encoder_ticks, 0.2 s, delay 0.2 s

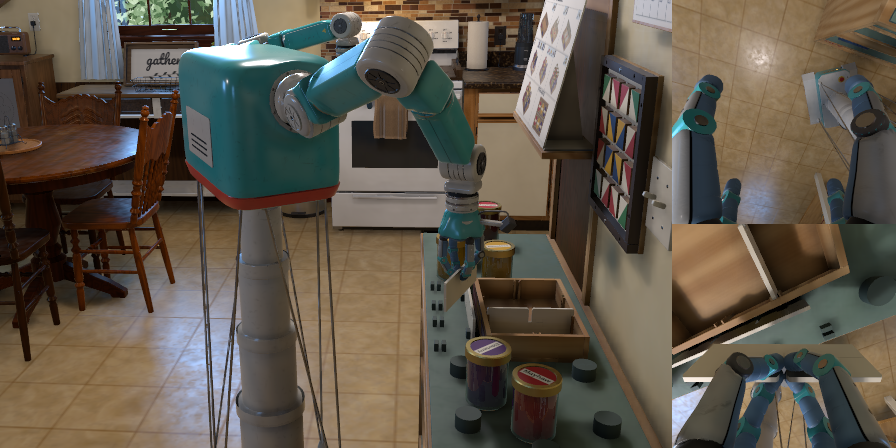R joints 19 116 -58 133 -96 45 43, 225 -488 138, 2 -1 -100, -99 16 -2, 5, tips 0 -9 122, 9 0 122, 0 9 122, -9 0 122. L joints 59 76 -39 116 -82 105 -5, 390 341 319, 0 0 -100, 53 -85 0, 126, tips 0 73 123, 73 0 123, 0 -73 123, -73 0 123. Torso joints 579. Base. Camera -527 -1585 687, 39 86 -32, 91 -42 -2
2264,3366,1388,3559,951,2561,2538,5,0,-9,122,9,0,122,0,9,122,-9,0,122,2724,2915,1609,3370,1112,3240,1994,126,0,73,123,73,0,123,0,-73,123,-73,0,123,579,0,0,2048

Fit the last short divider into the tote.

2340,3225,1475,3430,988,2730,2926,0,0,5,113,-13,0,107,0,-12,107,11,0,108,2724,2915,1609,3369,1112,3240,1994,126,0,73,123,73,0,123,0,-73,123,-73,0,123,579,0,0,2048
